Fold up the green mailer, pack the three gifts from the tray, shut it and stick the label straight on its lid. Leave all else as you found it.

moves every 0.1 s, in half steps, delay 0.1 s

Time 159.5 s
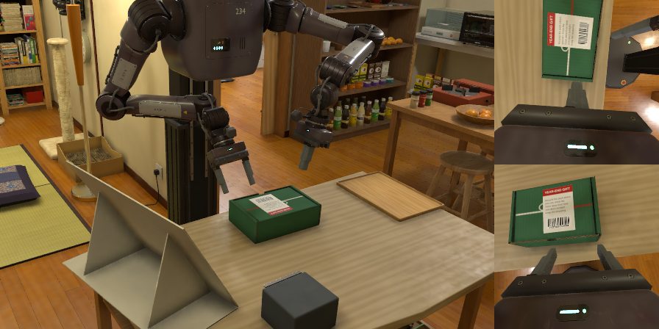C523 R500666584535582454414508449080e399615631 L546649588478597487450500586000e597567657

R553546523 L594498539500500500540
R544540506 L591498536500502500540
R529524492 L589502536500502500540
R517508480 L590506538500500500540
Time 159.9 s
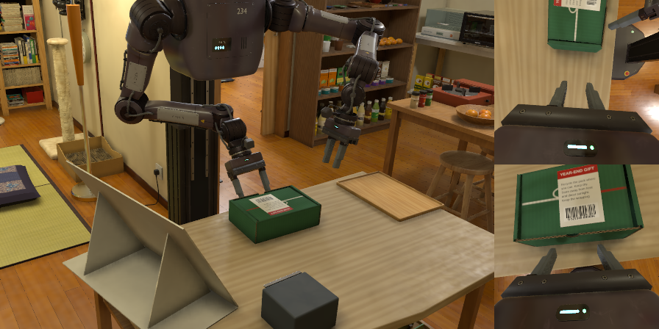C523 R512676588534582454414508450080e411619634 L568649596477596487450500587044e600563673

R523500456501494497500 L589510543502500499540
R532498432499488498500 L588514543501500497535
R537500422500486500500 L588520543e499488529
R538498421500484500500 L586522544
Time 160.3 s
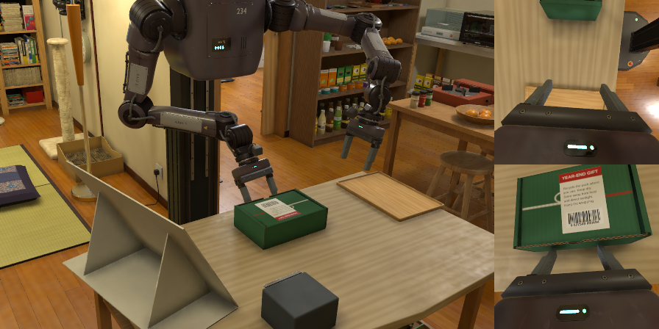C523 R518676577537582456417508445080e416621629 L588652605478597487450500587100e600561683

R542498424500484500500 L586522544500500500500
R543498426499486498500 L585524547
R545498427499486498500 L585522547
R549498430500486500500 L584522545
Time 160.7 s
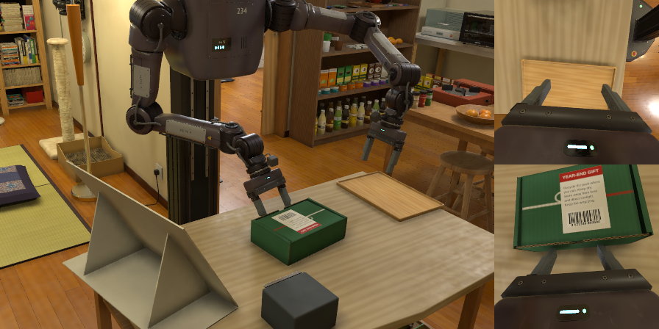C523 R528676560542582460423508436080e423623622 L608658615477597487451500587100e600560687

R551496431500486500500 L586522544
R553498434501490497500 L584522545
R556498437499494498500 L584522545
R559496438 L583522543
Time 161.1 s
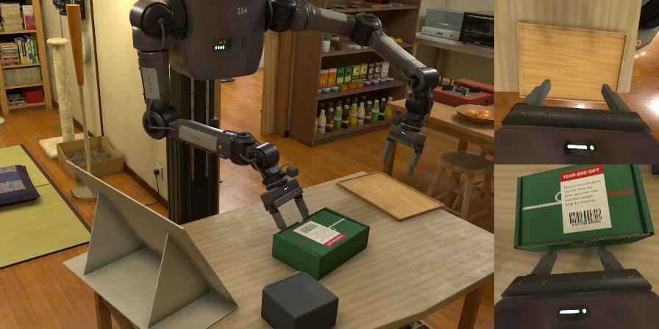C523 R540676545545582464429509430080e437624614 L628663625477596487451500587100e600561685

R559496438 L576520542
R559498438 L566518538
R558498443 L548512526e494518429
R554496447e559466434 L528504514
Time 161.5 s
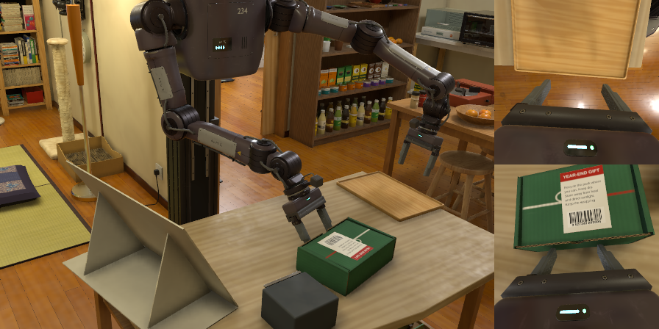C523 R554676531545582464430508429080e452621603 L645668633477596487450500587100e600566674

R538496460e543470443 L512498508
R514492477
R479474511
R442454537
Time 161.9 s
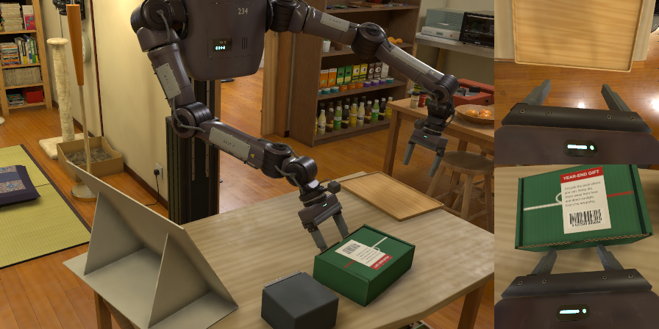C523 R561675523545582464430508429080e461615593 L648669634477597487451500587100e599567667

R427440537
R425428523
R427426513
R435432510
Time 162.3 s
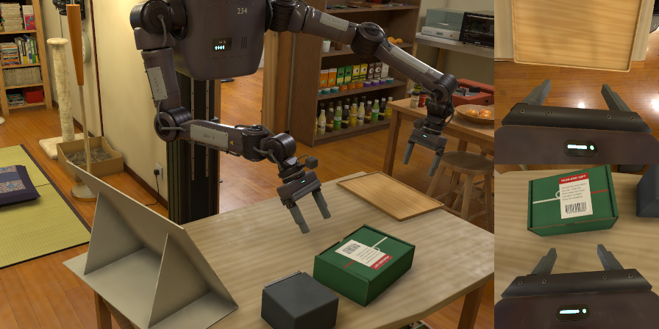C523 R545661530546581464430508429080e448621602 L648668635478597487450500587100e599567668

R458458504
R484484503
hold
hold
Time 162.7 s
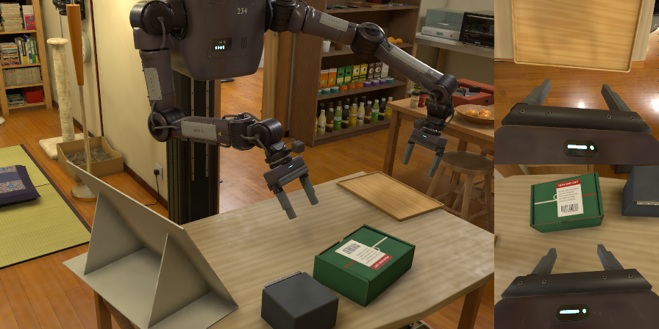C523 R539653531546581464430508429080e442623606 L648668635478597487450500587100e599567667

hold
hold
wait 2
L492494501
hold
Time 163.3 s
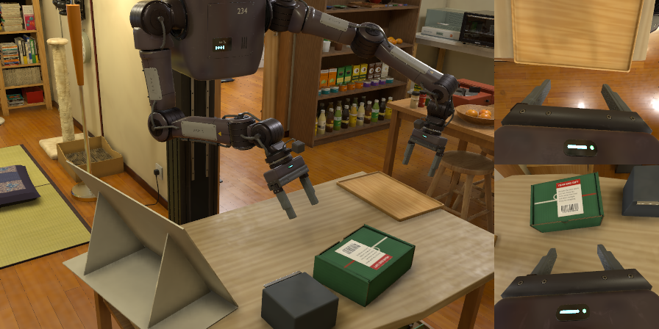C523 R539654531545582464430508429080e442623606 L648668635478597487450500587100e599567667

hold
hold
R473476483489484505490 L489530500
R449454465477466507500 L487562499
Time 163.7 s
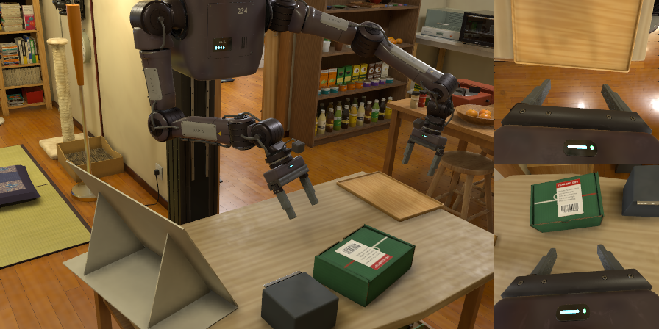C523 R539654531545582464430508429080e442623606 L648668635478597487450500587100e599566668

R439448458472462510500 L483562496
R442448459472462510500 L482546493
R442446459472462510500 L480526493
R444446460472462510500 L477508492
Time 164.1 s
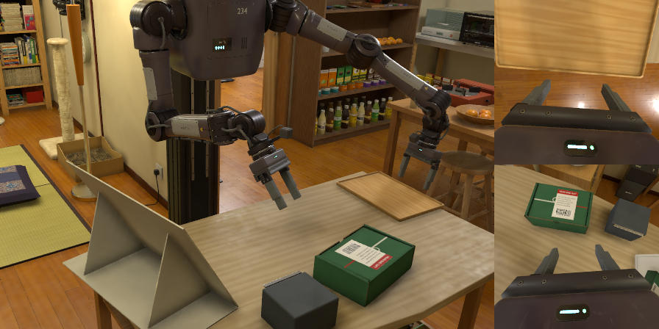C523 R527643523550578461452488413070e440623608 L645681633477597487451500587100e595576660

R444446460472462510500 L463500485500500500500
R444446460472462512500e561486474 L448496474
R444448460472462512500e550480442 L439494469
R444450459473464509500e524478418 L444494469
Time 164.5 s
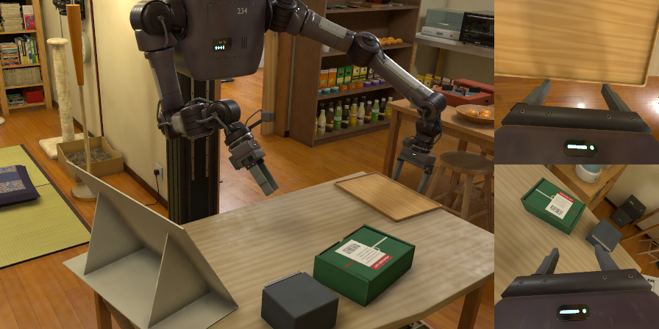C523 R515631514555573460480465408070e451622607 L638683630477597487450500587100e597574669

R456460467479472507500e447490405 L455496476
R470474480487482505500e391496411 L470496485
R474484489493486505500e395490431 L476496490
R477484492493486503500e424484447 L480498493
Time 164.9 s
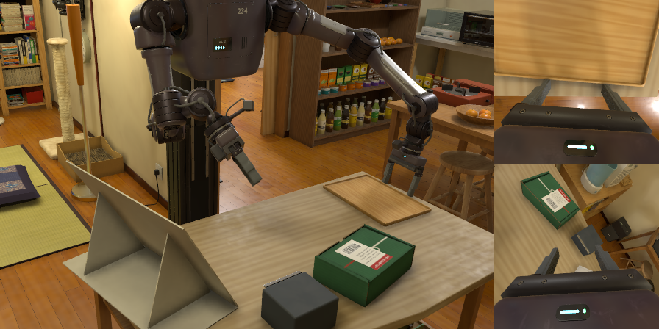C523 R506623507559570461502450414070e442619589 L629682624477597487451500587100e598572675

R479482491491486504500e442482459 L482498493
R472478486487482505500e439476458 L479498491
R452466474481472506500e421464451 L478498490
R435460469475464508500e406452451 L484482494
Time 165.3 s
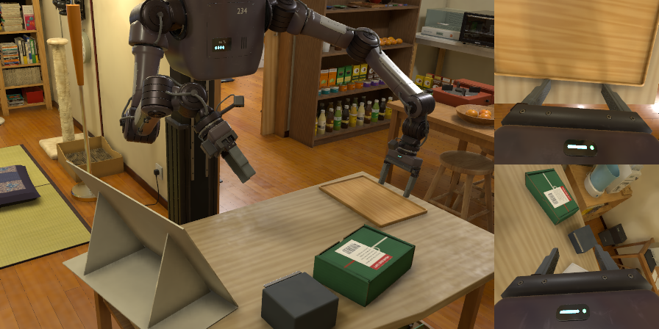C523 R501619504561569462514443419070e426615580 L625682622477597487450500587100e598572676

R427460470472462510500e398442458 L506442504
R424462473472462510500e397434467 L518410516
R425462475472462510500e400426475 L501398519
R425464475473460509500e406416483 L474400515
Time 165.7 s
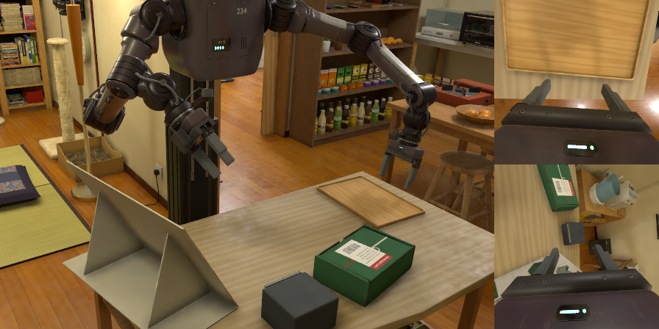C523 R486610497566567466539431439070e403603571 L626671623478597487450500587100e599567682

R425464475473460509500e417410487 L447410518
R424464473472462510500e423404493 L432420520
R425466475472462510500e435398495 L432428518
R425466475472462510500e449400498 L442438516
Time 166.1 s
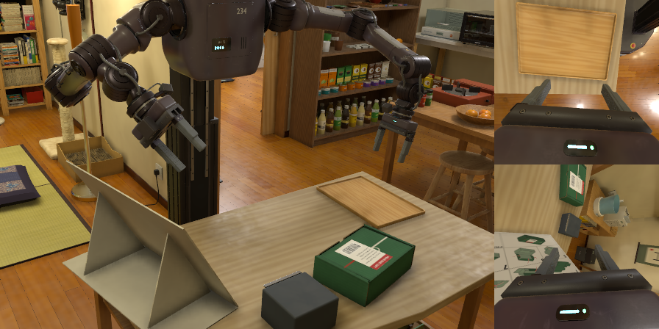C523 R469602492570566473559425470070e384583569 L616651627478597487450500587100e598558697

R426468475472462510500e470416495 L460458513
R429474476473462509500 L477478507
R435484475475466508500 L490490502
R438496476475468508500
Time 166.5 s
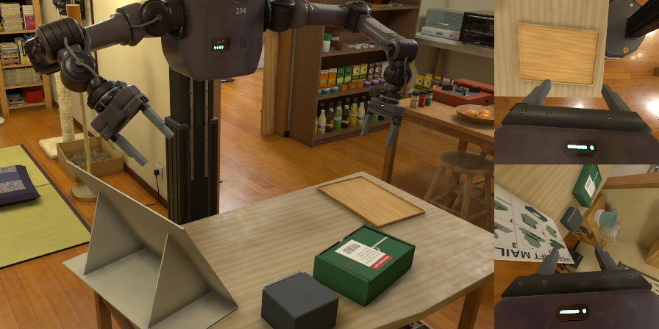C523 R453596486572566480568427506070e376563568 L607641629478597487450500587100e596554704

R439506478475470508500
R441512477477470507500
R451516482480472509500e535500464
R464514487483476507500e527484471
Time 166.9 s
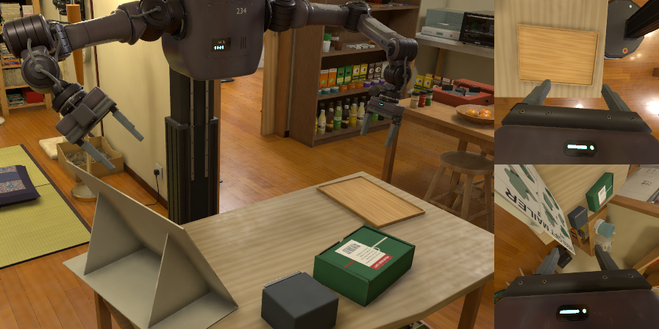C523 R439597479572567485568435534070e379559563 L607641629477597487451500587100e596554704

R470514491487482505500e520476476
R472514490489484505500e523470477
R472514490489484505500e527468476
R471512488487484505500e530472474
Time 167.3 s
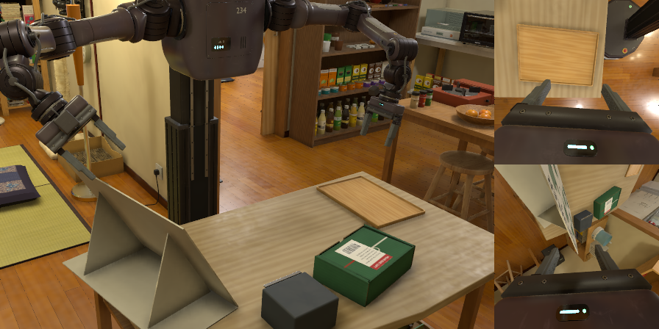C523 R432600476572569489563442551070e383554558 L606641629477597487451500587100e596553704

R474508489489488505500e530476479
R483504496493492505500e524484485
L499500503
R500500504500500500500
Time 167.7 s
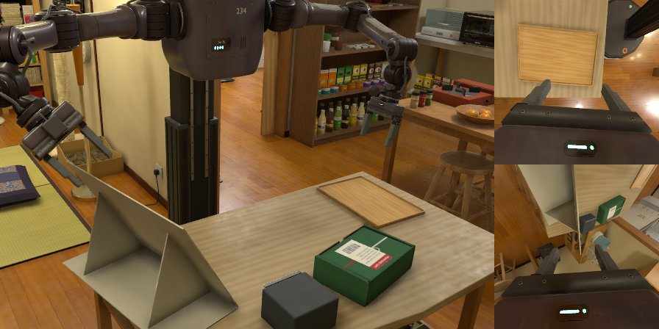C523 R426602473571570490560448561070e388549554 L607641629477597487451500587100e596554704

hold
hold
R502498504
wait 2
R502498506 L501500502
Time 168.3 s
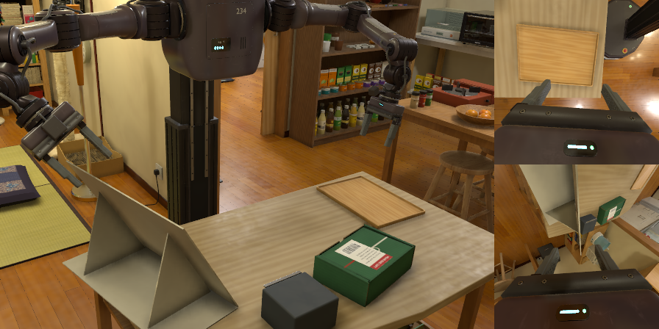C523 R426602473571570490560448561070e388549554 L606641629477597487451500587100e596554704

R503498507 L503502503
L503502503
R502496504
hold
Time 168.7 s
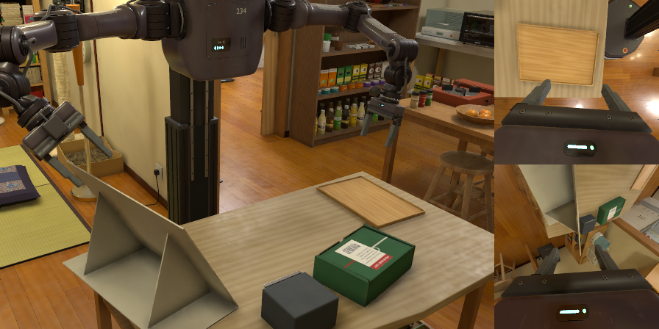C523 R426602474571570490560448561070e387549555 L607641629477597487451500587100e596554704

R502498504
R502502506500500500470
R511520515
R522540527
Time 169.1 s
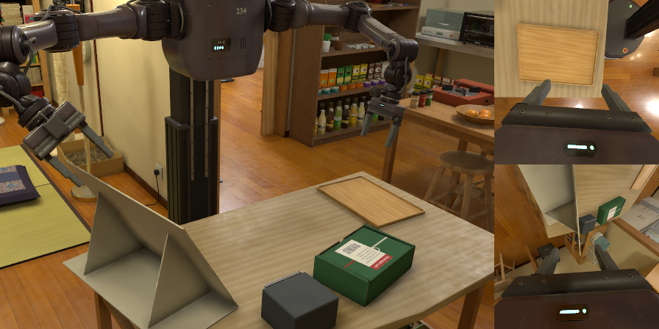C523 R427602474571570491560448561070e387549555 L607641629477597487451500587100e596554704

R527550534
R527552534
R526552530
R524550527 L501500502
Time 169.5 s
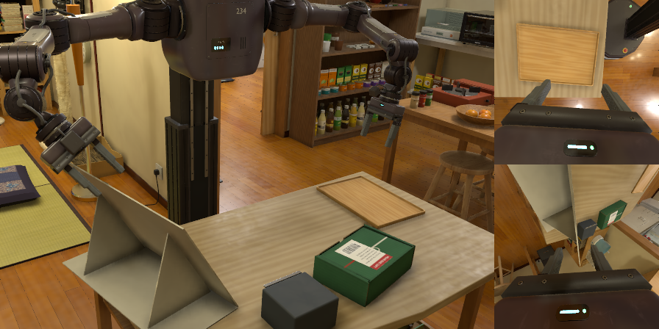C523 R432613480570570491560448561047e379552562 L607641629477597487451500587100e596554704

R517538521
R511526515
R504512509
R500502506
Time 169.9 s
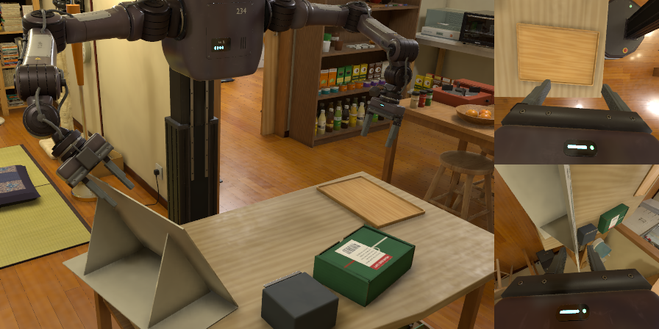C523 R437622484571570491560448561040e376552565 L607641629477597487451500587100e596554704

R499498503
R499498503500500500460
hold
hold
hold
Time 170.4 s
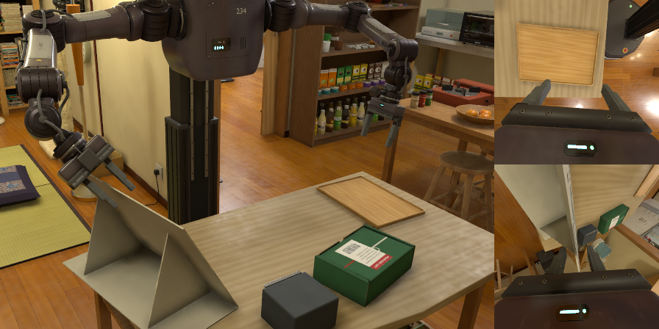C523 R437623484571570491560448561040e376552566 L607641629477597487451500587100e596554704

hold
hold
hold
hold
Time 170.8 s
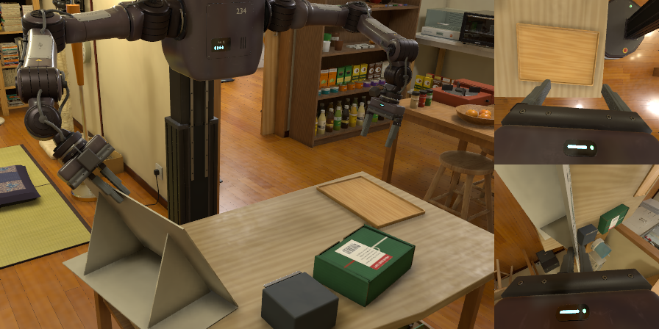C523 R437623484571570491560448561003e376552566 L607641629477597487451500587100e596554704

hold
hold
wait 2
R500500500
hold
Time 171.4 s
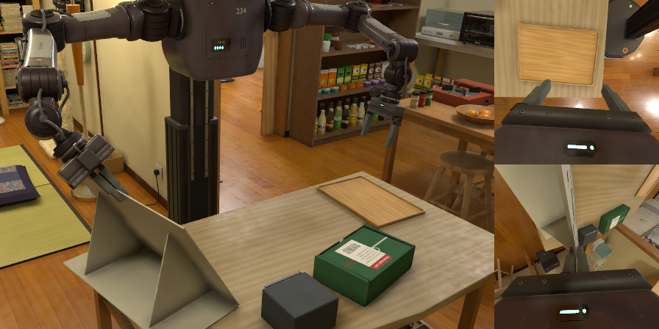C523 R436623484570571490560449561003e375552566 L607641629477597487451500587100e596554704

hold
R504472516500494500500
R511448530500486500500
R518454547501476497500
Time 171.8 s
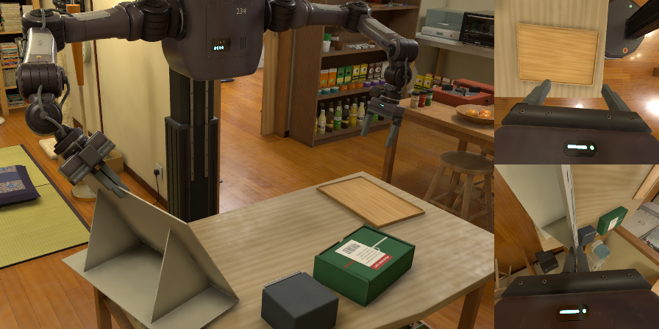C523 R437619486570571493558449563003e375552566 L607641629477597487451500587100e596554704

R524478562500470496500
R527492565499466498500
R528496562499464498500
R530496557501466497500
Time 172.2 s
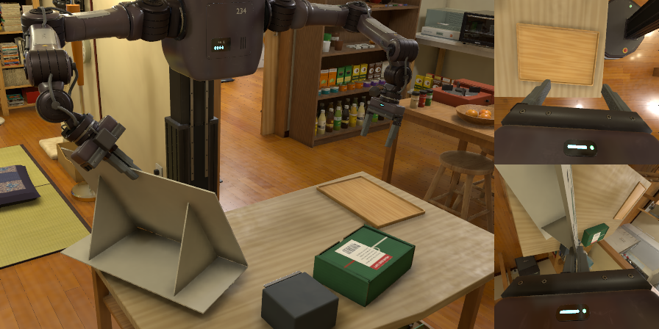C523 R442615498570571509541449576003e375551566 L607641629477597487451500587100e596554704

R532498551502466499500
R536496550502464499500e534504466
R539496547501466497500e533498469
R541496541501466497500e541492468
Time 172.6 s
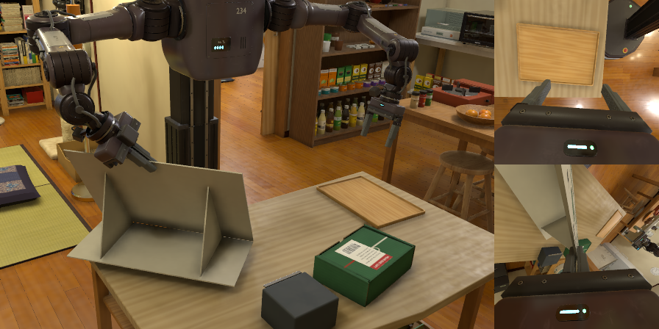C523 R450615509565571528519449584003e380552561 L607641629477597487451500587100e596554704

R541498537500466500500e547490461
R544496532500466500500e555480460
R545498529502466499500e565470458
R547496524502466499500e575466456
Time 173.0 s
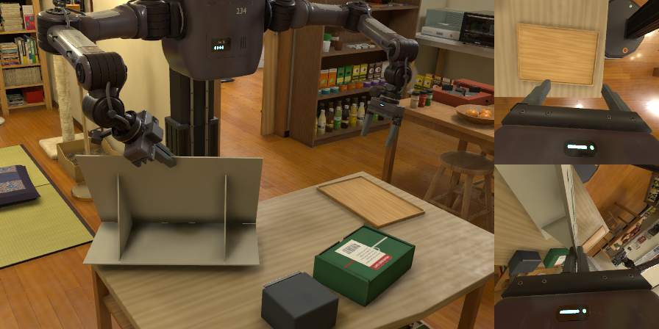C523 R460615516556570545496449586003e389549553 L607641629477597487451500587100e596554704

R545496520501468502500e581468460
R537496517501474502500e571472468
R527498513500482500500e554478479
R512498508500492500500e530488489
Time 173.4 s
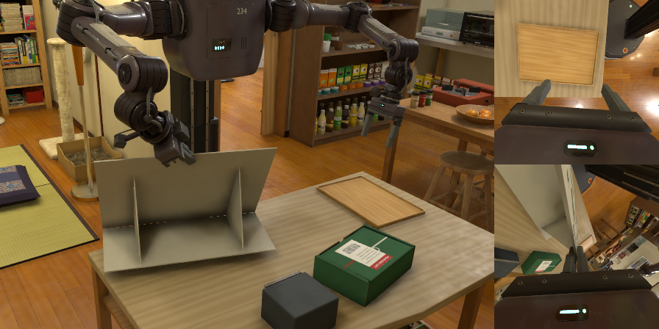C523 R469615520544570556477448582003e404542546 L607641629477597487451500587100e596554704

Re516492496
hold
hold
hold
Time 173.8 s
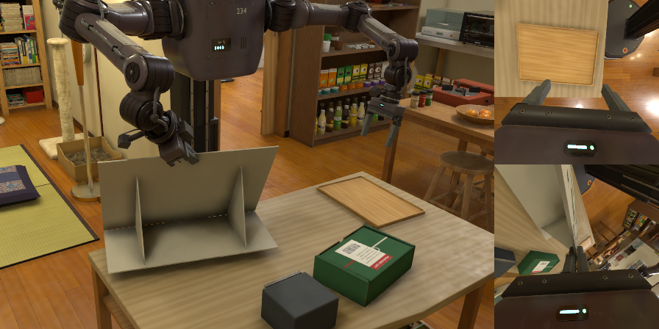C523 R470615520543570557475449582003e406540545 L607641629477597487451500587100e596554704

hold
R499498503 B500500504
B500500514
B500500528
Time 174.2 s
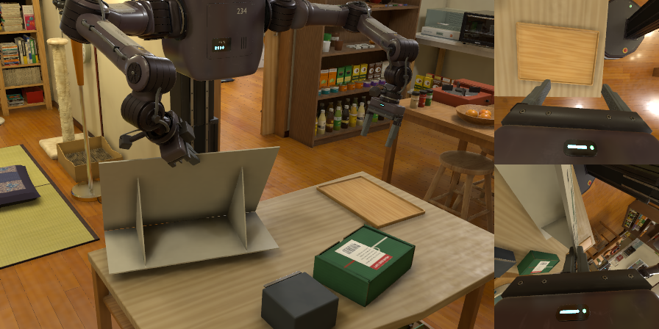C523 R471615520542570557475449582003e407540544 L607641630477597487450500586100e596554705

B500500542
B500500553
B500500562
B500500568
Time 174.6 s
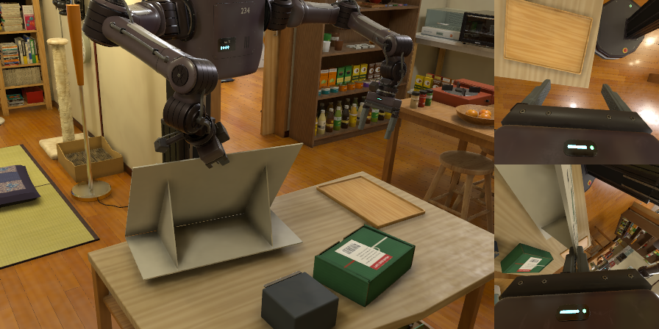C523 R491615521534570562464449578003e421540538 L610641650479597484438500579100e590554720

B500500571
B500500570
B500500566
B500500559
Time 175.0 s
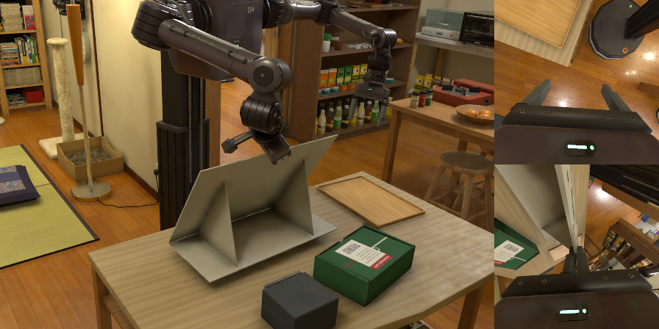C523 R521615530520570568448449568003e449540530 L609642681483597480423500563100e574554744

B500500549
B500500536
B500500522
B500500509
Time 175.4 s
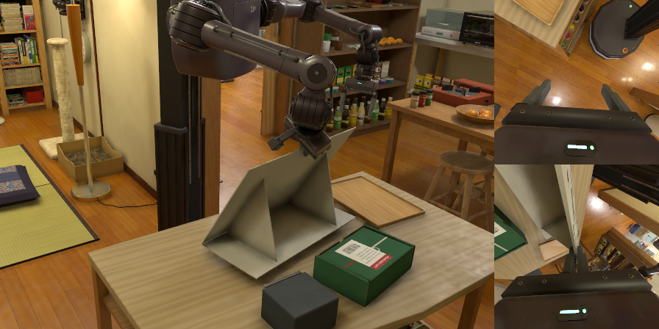C523 R538615538510571570439449560003e469540528 L605642700486596478415500552100e560554759

hold
hold
L498498501
hold
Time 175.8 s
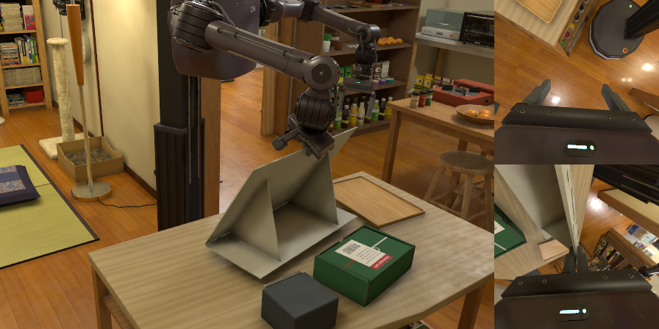C523 R539615538510570570438449560003e471540528 L605641700486597478414500552100e558554760

hold
hold
hold
R501516493500498500500
R506532484500496500500e550500510
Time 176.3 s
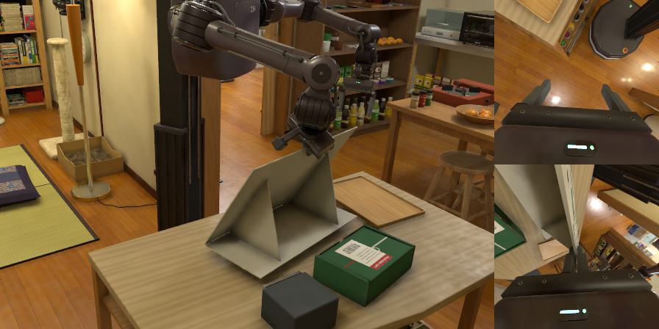C523 R539615538510570570438449560003e471540528 L605641700486597478414500552100e559554760

R506534489e542498508
R502526495500500500540e522498506
R496514502500500500540e513500505
R494504502501500502540e513498501
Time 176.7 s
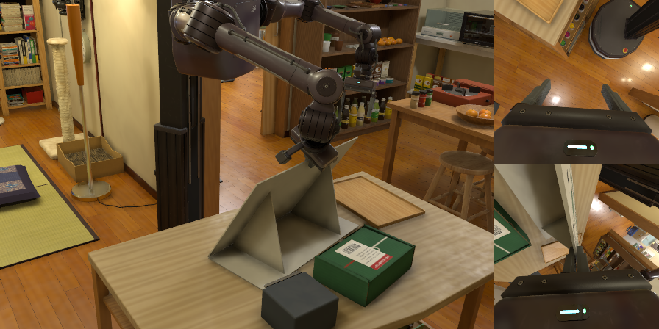C523 R541622535509570571437449559003e476541529 L605642700486597478414500552100e559554760

R494502502501500502540e512498504
R498500501500500500540e510502504
R498498501500500500540
R496498502500500500528
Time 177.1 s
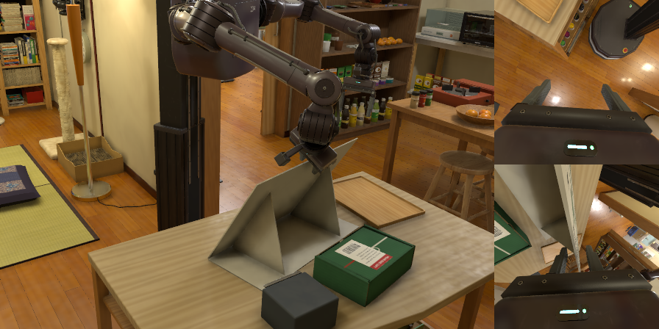C523 R540623535509570570437449559042e477540529 L605641700486597478414500552100e559554760

hold
hold
hold
hold
